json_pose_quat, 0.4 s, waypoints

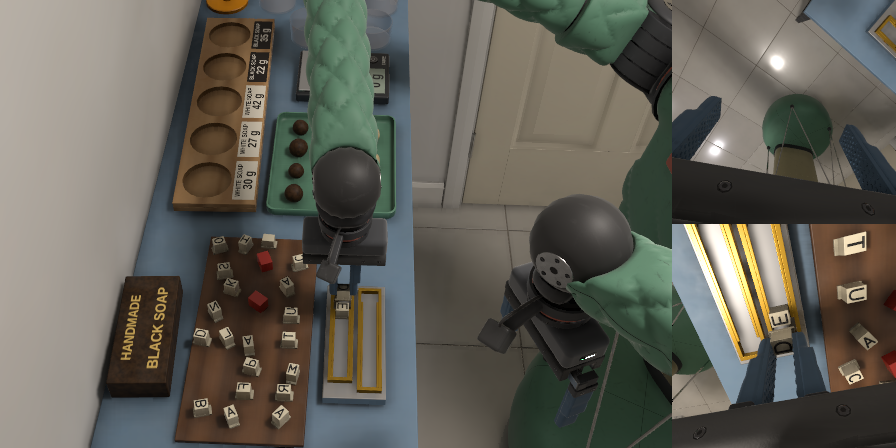R 694 -63 66, 0 0 -100, 92 -38 0, 17. L 595 242 250, 0 0 -100, 0 -100 0, 110. Camera 974 611 1038, -24 -61 -76, -93 36 1
{"right": {"position": [0.694, -0.063, 0.066], "rotation": [0.000, -0.832, -0.555, -0.003], "gripper": 0.017}, "left": {"position": [0.595, 0.242, 0.250], "rotation": [0.000, -1.000, 0.000, 0.001], "gripper": 0.110}}

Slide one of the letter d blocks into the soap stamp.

{"right": {"position": [0.694, -0.064, 0.057], "rotation": [0.001, -0.832, -0.554, -0.003], "gripper": 0.000}, "left": {"position": [0.595, 0.241, 0.250], "rotation": [0.001, -1.000, 0.000, 0.001]}}
